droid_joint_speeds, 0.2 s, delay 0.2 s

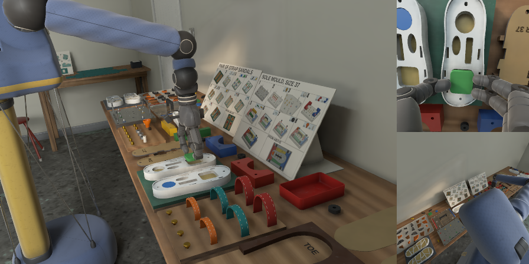R joints 96 97 -115 88 -71 -1 1, 431 -900 41, -1 0 -100, 17 99 -1, 40, tips 0 -35 159, 15 28 160, -15 28 160. Torso joints 782. Base. Camera -34 -1858 474, 43 84 -32, 87 -48 -9

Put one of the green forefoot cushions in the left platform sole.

[-0.03, -0.03, -0.03, -0.03, 0.06, 0.02, -0.02, 0.83, 0.000, 0.000, 0.000, 0.000, 0.000, 0.000, 0.000, 0.000, 0.000, 0.000, 0.000, 0.000, 0.00]
